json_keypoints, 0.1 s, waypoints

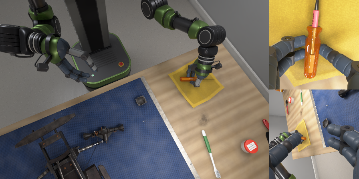R 573 -162 227, 65 53 -55, -15 -62 -77, 40, tips 0 -29 145, 12 28 147, -12 28 147. L 686 265 16, 0 0 -100, 92 -40 0, 15, tips 0 14 143, 12 -18 146, -12 -18 146. Camera 847 -165 722, -30 21 -93, 44 90 6
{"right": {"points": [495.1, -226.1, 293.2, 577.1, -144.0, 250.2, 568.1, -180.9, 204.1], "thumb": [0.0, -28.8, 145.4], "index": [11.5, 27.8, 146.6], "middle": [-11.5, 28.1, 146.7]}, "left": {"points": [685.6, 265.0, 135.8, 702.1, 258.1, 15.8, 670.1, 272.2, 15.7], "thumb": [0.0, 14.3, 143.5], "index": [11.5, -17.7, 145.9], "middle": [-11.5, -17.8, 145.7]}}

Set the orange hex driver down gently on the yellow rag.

{"right": {"points": [494.6, -226.4, 293.8, 576.7, -144.8, 250.3, 567.5, -181.7, 204.4], "thumb": [0.0, -28.6, 145.8], "index": [11.5, 27.8, 146.7], "middle": [-11.5, 28.2, 146.7]}, "left": {"points": [685.6, 265.0, 134.0, 701.9, 258.2, 14.1, 670.4, 272.1, 14.0], "thumb": [0.0, 23.3, 144.5], "index": [11.5, -23.7, 145.9], "middle": [-11.5, -23.8, 145.8]}}
